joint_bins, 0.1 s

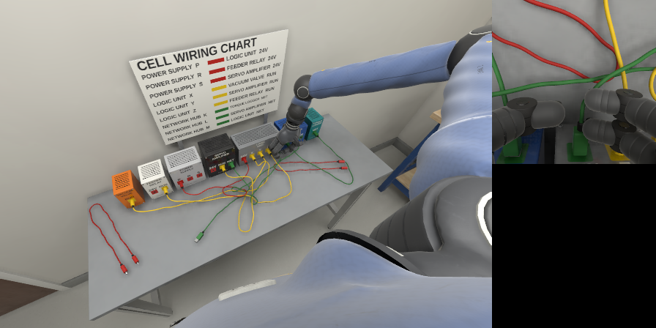R joints 91 66 -119 104 -57 -4 36, 656 -495 49, 5 9 -99, 0 100 9, 16, tips 0 -20 159, 15 19 160, -15 19 160. Torso joints 837. Base. Head -26 52. Camera 123 -42 826, 56 -27 -79, -44 -90 0

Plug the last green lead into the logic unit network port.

128 127 128 127 128 128 128 26 128 128 128 128 128 128 128 128 128 128 128 128 128 128 128
